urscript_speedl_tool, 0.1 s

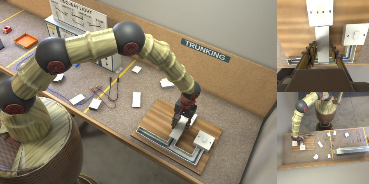R 245 1084 707, -1 100 -2, 84 0 -54, 44. Base. Camera 1176, 2 76 65, 100 -3 0

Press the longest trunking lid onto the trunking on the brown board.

speedl(in_tool([0.000, -0.005, 0.010, 0.00, 0.00, 0.00]), a=5)
rq_move(188)
set_base([0.000, 0.000, 0.00])
